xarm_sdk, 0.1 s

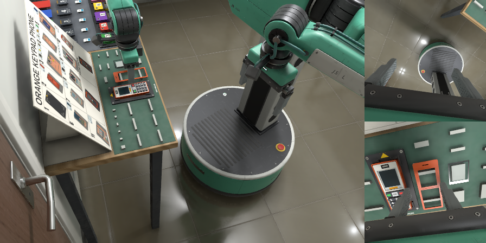R 521 -161 35, 0 -1 -100, -35 -94 1, 57. L 397 269 251, 0 0 -100, 0 -100 0, 110. Base. Camera 928 568 893, -40 -43 -81, -79 61 7
right.set_servo_cartesian([521.3, -161.5, 34.6, 179.6, -0.3, -20.3])
right.set_gripper_position(443)
left.set_servo_cartesian([397.3, 268.5, 251.3, 180.0, 0.1, 0.0])
left.set_gripper_position(850)
base.move(0.0, 0.0, 0.0)

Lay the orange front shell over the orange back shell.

right.set_servo_cartesian([518.0, -169.2, 22.8, 179.4, -0.2, -20.3])
left.set_servo_cartesian([398.1, 268.9, 251.7, 180.0, 0.1, 0.0])
